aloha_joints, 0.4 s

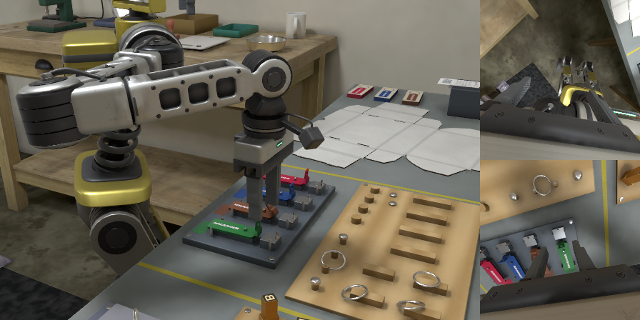R joints 89 127 -80 130 -84 96 -132, 174 -475 77, 0 0 -100, -70 -71 0, 47. L joints 14 130 44 127 -23 100 -124, 180 214 303, 0 0 -100, 0 -100 0, 110. Torso joints 423. Base. Camera -52 -1162 457, 24 89 -39, 96 -26 0
[0.238, 2.263, 0.763, 2.221, -0.394, 1.744, -2.163, 1.00, 1.548, 2.218, -1.399, 2.268, -1.460, 1.676, -2.306, 0.43, 0.423, 0.000, 0.000, 0.000]

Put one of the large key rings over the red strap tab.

[0.238, 2.262, 0.763, 2.221, -0.394, 1.744, -2.163, 1.00, 1.519, 2.118, -1.388, 2.140, -1.472, 1.669, -2.059, 0.43, 0.423, 0.000, 0.000, 0.000]
